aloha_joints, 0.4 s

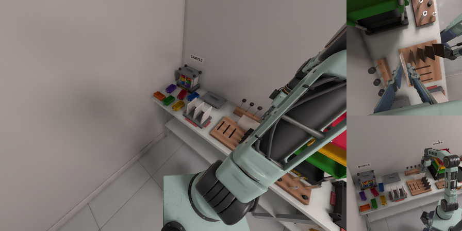R joints 52 26 3 98 -1 55 -92, 348 -383 149, 0 0 -100, -68 73 0, 18. Torso joints 339. Base. Camera -4 131 647, 63 -3 -78, -6 -100 0
[0.913, 0.457, 0.045, 1.718, -0.023, 0.964, -1.608, 0.13, 0.339, 0.000, 0.000, 0.000]

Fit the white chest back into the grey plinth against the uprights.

[0.913, 0.469, 0.041, 1.718, -0.025, 0.949, -1.602, 0.13, 0.339, 0.000, 0.000, 0.000]
